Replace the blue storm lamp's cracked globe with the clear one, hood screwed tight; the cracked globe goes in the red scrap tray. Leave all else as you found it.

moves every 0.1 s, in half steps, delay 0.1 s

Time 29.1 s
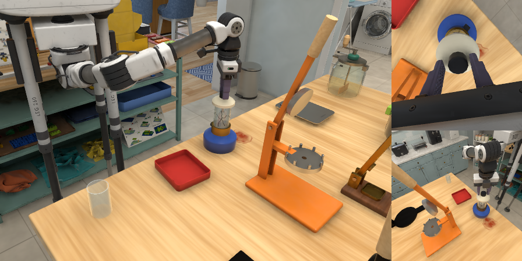C532 R530619493499600500489500599042e449589465

R499500502500602500500
R500500500502610501500
R500500500502612501500
R500500500502612501500
R500500500500612500500
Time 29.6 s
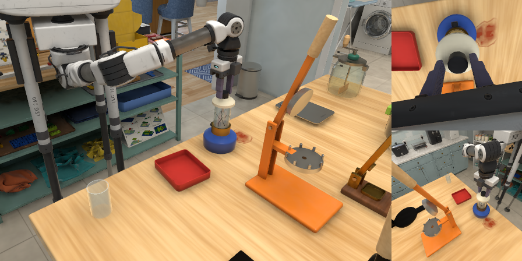C532 R529619493500600500573500568042e448586465

R500500500500612500500
R500500500502612501500
R500498500502612501500
R500500500502612501500
R500500500502612501500
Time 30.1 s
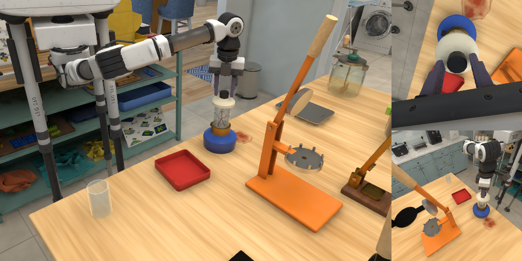C532 R529619493500600500597500474042e446582466

R500500500502612501500
R500500500502612501500
R502500501499612502500e498494504
R500500500499612502500
R500500500502612501500e500498500
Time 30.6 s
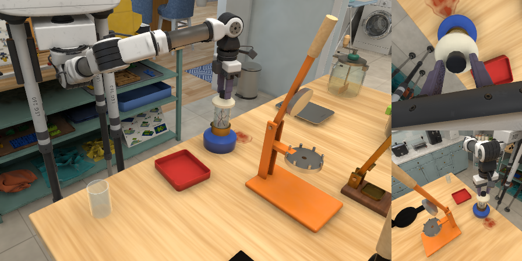C532 R529619493500600500530500405042e445578467

R500500500502612501500e500506496
R500500500502612501500
R500500500500612500500e501502498
R500500500499612502500e503506499
R500500500502612501500
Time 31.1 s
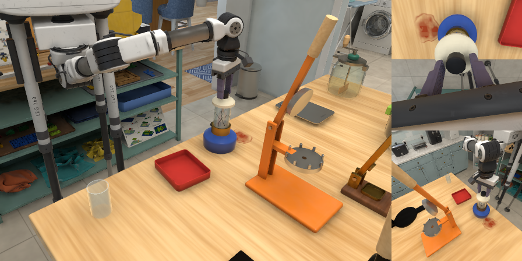C532 R529619493501600500436500423042e444577467

R500500500502612501500e499498502
R500500500502612501500e502502501
R500500500502612501500
R500500500501612503500e502502501
R500500500501610503500e504506500
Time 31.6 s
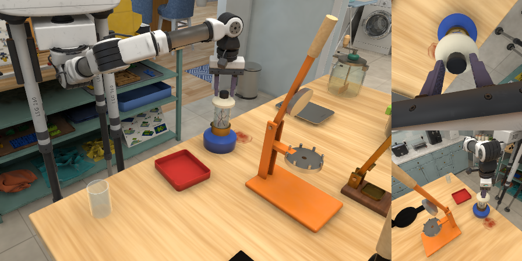C532 R530619493501600500401501513042e444577467

R502500501502596501500
R501500498500578500500
R498500499500546500500
hold
hold
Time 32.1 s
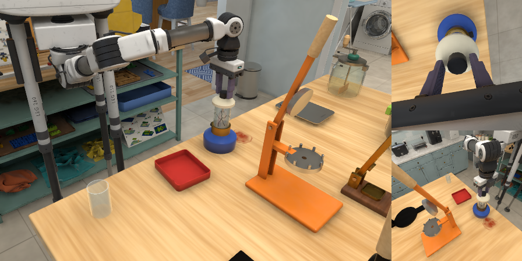C532 R529619493500600500437501578042e444576468

hold
R500500500500500500460
R500500500500500500460
R500500500500500500460
R500500500500500500462
hold
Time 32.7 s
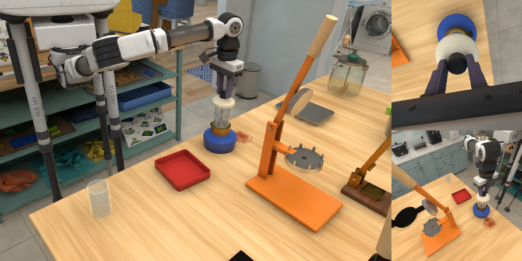C532 R529619493500600500438500578031e444576467

hold
R500500500500494500500
R500500500500470500500
R500502500500442500500
R500502500498416499500
R500504500498398499500
